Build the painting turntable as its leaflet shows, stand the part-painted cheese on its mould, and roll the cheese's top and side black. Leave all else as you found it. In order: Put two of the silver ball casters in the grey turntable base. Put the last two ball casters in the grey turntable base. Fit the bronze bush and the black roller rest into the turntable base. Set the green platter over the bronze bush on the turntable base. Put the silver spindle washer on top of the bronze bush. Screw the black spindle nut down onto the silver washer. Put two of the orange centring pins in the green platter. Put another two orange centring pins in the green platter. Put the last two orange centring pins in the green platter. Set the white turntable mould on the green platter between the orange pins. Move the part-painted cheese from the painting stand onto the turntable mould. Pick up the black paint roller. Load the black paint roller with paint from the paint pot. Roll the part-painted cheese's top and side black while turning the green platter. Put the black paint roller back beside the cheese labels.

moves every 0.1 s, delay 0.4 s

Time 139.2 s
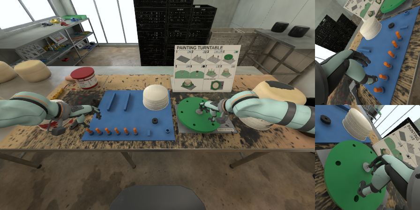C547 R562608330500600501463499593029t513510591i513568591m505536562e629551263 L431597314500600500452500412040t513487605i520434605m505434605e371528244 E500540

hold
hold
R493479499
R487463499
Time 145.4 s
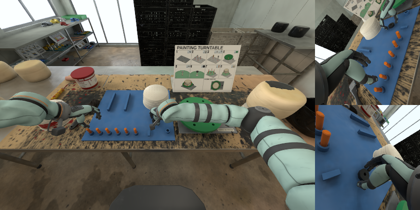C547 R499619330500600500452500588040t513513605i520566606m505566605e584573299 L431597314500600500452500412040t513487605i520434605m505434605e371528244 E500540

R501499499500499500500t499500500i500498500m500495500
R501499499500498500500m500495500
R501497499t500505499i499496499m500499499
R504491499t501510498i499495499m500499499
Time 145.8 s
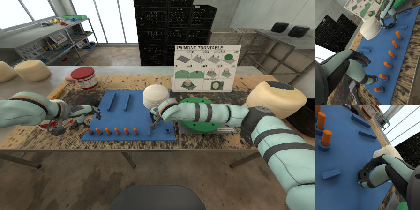C547 R499619330500600500450500586030t513517605i520560606m505559605e585573298 L431597314500600500452500412040t513487605i520434605m505434605e371528244 E500540

R509484500t501511498m500499499
R521483502i500495499m500497499
R534484504
R547483505i499494499m500496499
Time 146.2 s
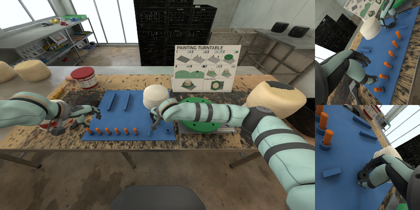C547 R499619330500600500448500585029t512516605i520558606m505557606e585573298 L431597314500600500452500412040t513487605i520434605m505434605e371528244 E500540

R555479507499501500500t501511498i499493498m500495498
R559474508t501512498e544472475
R559471508e542469471
R559473507500501500500
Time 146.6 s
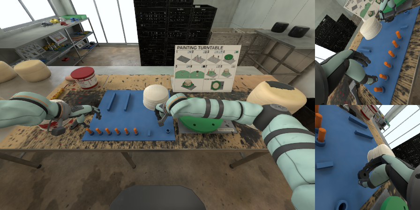C547 R508613332500600501448500586027t513518604i520558606m506558605e593568296 L431597314500600500452500412040t513487605i520434605m505434605e371528244 E500540

R558478507
R551487507
R542496506
R528504504
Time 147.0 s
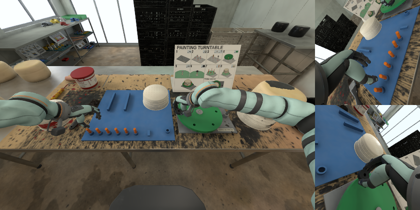C547 R532602335500600500449500586026t513518605i520557605m506557605e612557285 L431597314500600500452500412040t513487605i520434605m505434605e371528243 E500540

R516508502500501499500
R508505500
hold
hold
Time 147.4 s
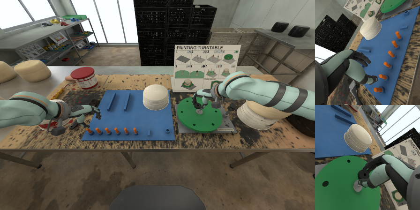C547 R556597339500600500450500586026t513518605i521557605m506557605e625549271 L431597314500600500452500412040t513487605i520434605m505434605e371528244 E500540

hold
hold
hold
hold
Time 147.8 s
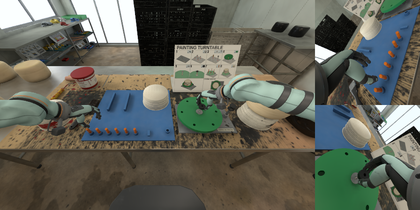C547 R559599339500600500450500587026t513518605i521557605m506557605e625550269 L431597314500600500452500412040t513487605i520434605m505434605e371528244 E500540

R499499499
hold
R499499499
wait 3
R500500499
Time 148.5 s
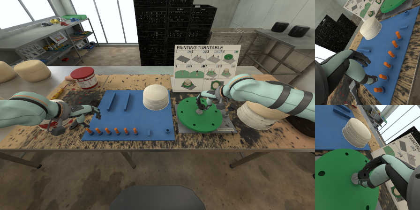C547 R558600339500600500450500587026t513518605i521557605m506557605e625550270 L431597314500600500452500412040t513487605i520434605m505434605e371528244 E500540

R500502500
R500503500
R500502499
R501502499
R501503499t502512498
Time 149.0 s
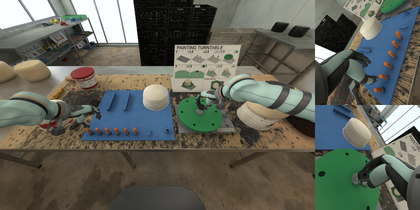C547 R558600339500600500450500587026t513518605i521557605m506557605e625550270 L431597314500600500452500412040t513487605i520434605m505434605e371528244 E500540

R500503499
R500502499
R500502499
R500502499
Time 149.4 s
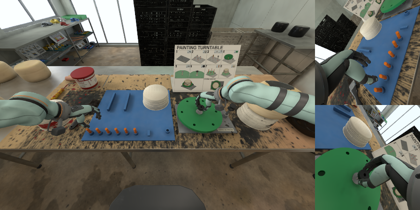C547 R558602339500600500450500587026t513518605i521557605m506557605e625551270 L431597314500600500452500412040t513487605i520434605m505434605e371528244 E500540

R500502499
R500502499
R500502499
R500501499
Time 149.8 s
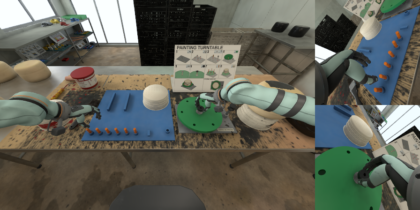C547 R558604339500600500450500587026t514518605i521557605m506557605e625552270 L431597314500600500452500412040t513487605i520434605m505434605e371528244 E500540

R500500499
hold
hold
hold
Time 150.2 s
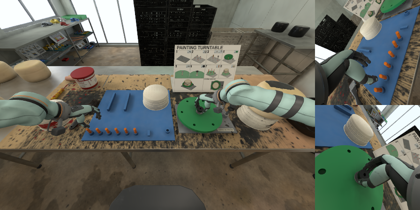C547 R558605339500600500450500587026t514518605i521557605m506557605e625553270 L431597314500600500452500412040t513487605i520434605m505434605e371528244 E500540

R499499501t500506499i499497500m500498500
R497499503t501500500i500500501m500499500
R497499504t500499500i500502500m500501500
R495499505i500503500m500503500
R483499506t500501499i500504499m500504500
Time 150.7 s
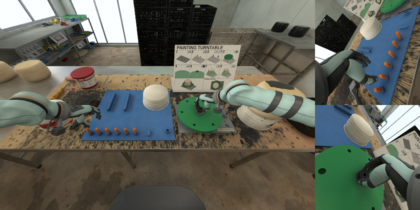C547 R558605339500600500450500587026t514518605i521557605m506557605e625553270 L431597314500600500452500412040t513487605i520434605m505434605e371528244 E500540

R473499508t501503500i500504500m500504500
R480499516t502504500i500509500m500509500
R495499522t500500499i500513500m500514500
R509499519t497498499
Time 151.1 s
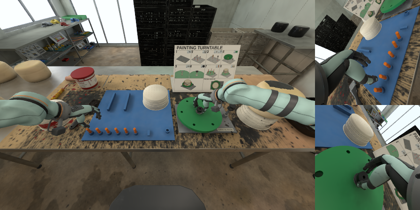C547 R556606342501600500450501587037t512509605i520559606m506558605e623554273 L431597314500600500452500412040t513487605i520434605m505434605e371528244 E500540

R519499512t495496499
R525499501t492495500
R525500490t491492500
R512500478t493487500
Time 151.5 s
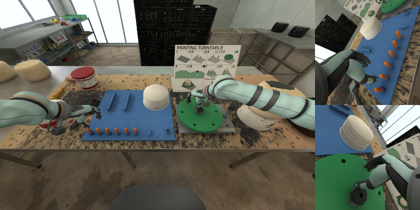C547 R551606348501600499450501587048t518508605i520569606m506569605e619557279 L431597314500600500452500412040t513487605i520434605m505434605e372528244 E500540

R494499472t498487499
R479498483t501493499
R472499499t503499500
R481500513t504503501
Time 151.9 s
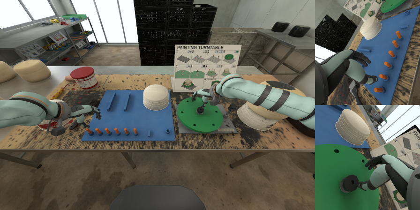C547 R559606348500600500450500587052t510508604i520573605m506574605e621555275 L431597314500600500452500412040t513487605i520434605m505434605e371528243 E500540

R496500520t504506501
R510499519t500508501
R520499513t495509500
R527499503t493507500
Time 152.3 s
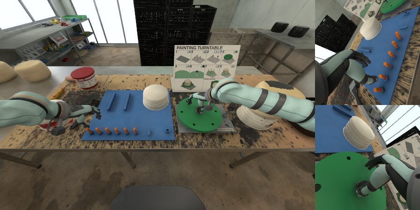C547 R550606344500600500450500587063t511497604i520573605m506574605e620556277 L431597314500600500452500412040t513487605i520434605m505434605e371528244 E500540

R528500493t488499500
R515501480t488490501
R497501471t489484501
R479500480t496482500
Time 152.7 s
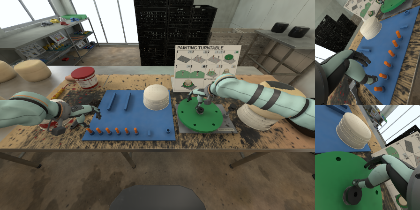C547 R554606350500600500451500587048t524512604i520573605m506574605e619557279 L431597314500600500452500412040t513487605i520434605m505434605e372528244 E500540

R470500495t503485500
R478499511t507494500
R493498521t510502501
R508499521t505508501
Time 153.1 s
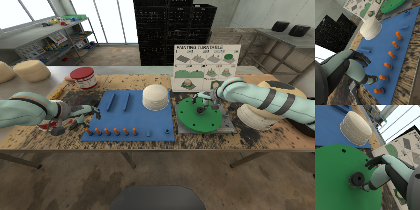C547 R556606343500600500450500587052t502508604i520573605m506574605e622555273 L430597314500600500452500412040t513487605i520434605m505434605e370528243 E500540

R519500516t498511501
R526500505t491511501
R529500494t483510501
R518500483t475506502
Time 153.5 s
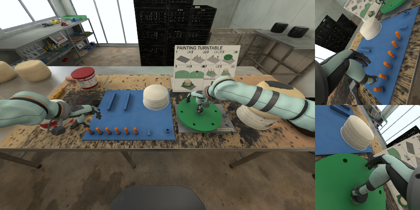C547 R550606348500600499451501587068t519493603i520573605m506574605e619558280 L431597314500600500452500412040t513487605i520434605m505434605e372528245 E500540

R504501477t469499502
R490502486t468493501
R480502499t475494499
R484501512t481497498
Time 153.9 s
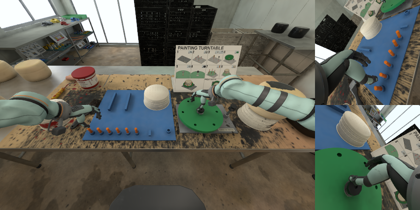C547 R558606347500600500452500588048t538512601i520573605m506574605e622556276 L432597314500600500452500412040t513487605i520434605m505434605e373528244 E500540

R496499521
R510499521501499500500t487505498
R521500516t484507498
R530500506t480507498
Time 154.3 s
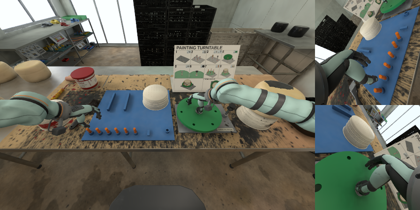C547 R549606345500600499451501587060t511500604i520573605m506574605e618557279 L431597314500600500452500412040t513487605i520434605m505434605e371528245 E500540

R530501493t482497498
R513499479t498496500
R495497472t510497502
R491498481t513498502
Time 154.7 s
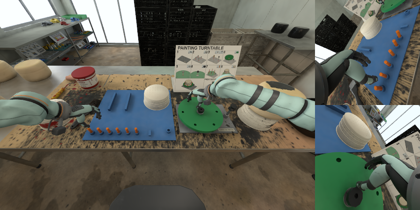C547 R556606350500600500451500587050t504510603i520573605m506574605e621557277 L431597314500600499452500412040t513487605i520434605m505434605e372528244 E500540

Rt511499501
hold
R501499500t504500500
Rt503501500
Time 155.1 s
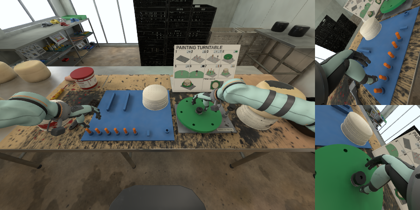C547 R557606342500600501450499587055t504506604i520573605m506574605e622556273 L431597314500600500452500412040t513487605i520434605m505434605e370528244 E500540

hold
hold
R500498499t499501500
hold
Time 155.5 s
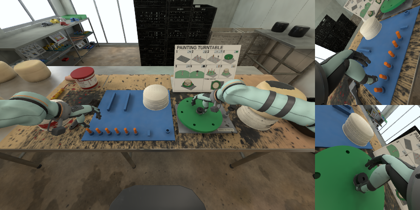C547 R557607342500600500450500587057t513504604i520573605m506574605e623556272 L431597314500600500452500412040t513487605i520434605m505434605e371528244 E500540

hold
R486498500
R474498503e486503519
R480499513e485504519
R494499522t500505501
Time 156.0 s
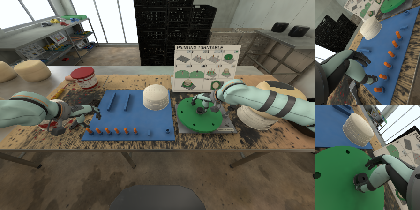C547 R557606342500600500450500587056t513504604i520573605m506574605e623556272 L431597314500600500452500412040t513487605i520434605m505434605e371528244 E500540

R509499520
R521499514t495505500
R529499502t492502500
R528500489t492497499
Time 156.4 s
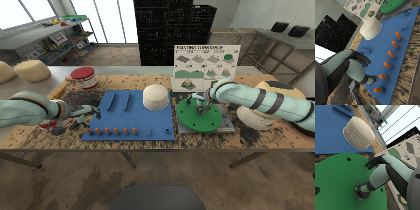C547 R550607345500600500450500587058t514502604i520573605m506574605e619557278 L431597314500600500452500412040t513487605i520434605m505434605e371528244 E500540

R512500476t494492500
R493498470t499493500
R476498482t502495500
R469499499t505498500
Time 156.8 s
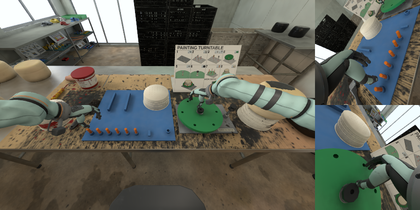C547 R558606350500600500450500587047t513513605i520573605m506574605e622556275 L431597314500600500452500412040t513487605i520434605m505434605e371528243 E500540

R479499514
R495499523t504505500
R510499520t501505500
R521499514t496506500
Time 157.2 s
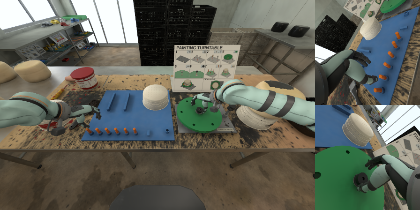C547 R553607342500600501450500587059t509501604i520573605m506574605e620557277 L431597314500600500452500412040t513487605i520434605m505434605e370528244 E500540

R528499503
R528500490t491497500
R513500476t492491500
R494500469t496489500
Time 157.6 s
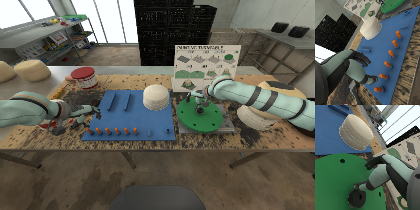C547 R552606350500600500450500587053t521508604i520573605m506574605e619557279 L431597314500600500452500412040t513487605i520434605m505434605e372528244 E500540

R477499480t499492500
R469498498t503494500
R478499514t504498501
R494499523t504502501
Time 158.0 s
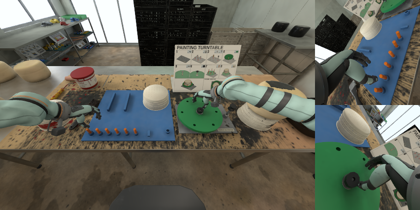C547 R559607346500600500450500587050t510510604i520573605m506574605e622556273 L431597314500600500452500412040t513487605i520434605m505434605e371528243 E500540

R510499522t502505501
R522499515t497508501
R530499504t493507500
R530500491t488500500
